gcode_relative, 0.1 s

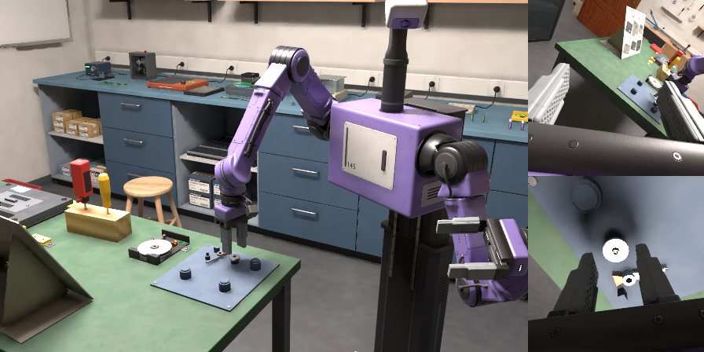R 489 -112 52, 0 0 -100, 98 21 0, 42. L 367 457 257, 78 -62 -7, -56 -75 36, 94. Base. Camera 1106 973 698, -52 -79 -34, -84 55 0

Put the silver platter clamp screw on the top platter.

T1 G91 G1 X-0.7 Y0.6 Z-6.8
